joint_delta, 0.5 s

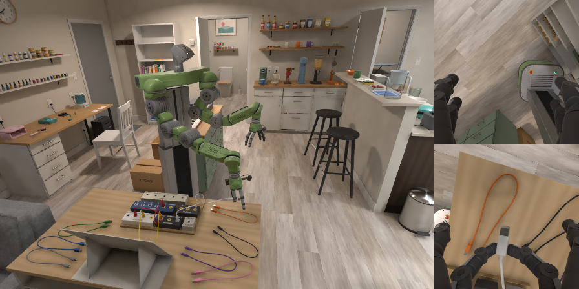R joints -12 38 35 17 36 -103 75, 662 -56 938, 5 8 -100, 86 -52 0, 126, tips 18 -83 142, 18 82 143, -18 6 142, -18 -19 147. L joints 34 -40 96 62 75 -165 131, 363 386 1045, 0 0 -100, 0 -100 0, 126, tips 18 74 147, 18 -74 147, -18 -74 147, -18 74 147. Torso joints 791. Base. Camera 1457 -771 1775, -73 54 -43, 61 79 -4

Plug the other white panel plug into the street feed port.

R499496505500500499506500t500500500i500500500m500479488r500522491 B500500500
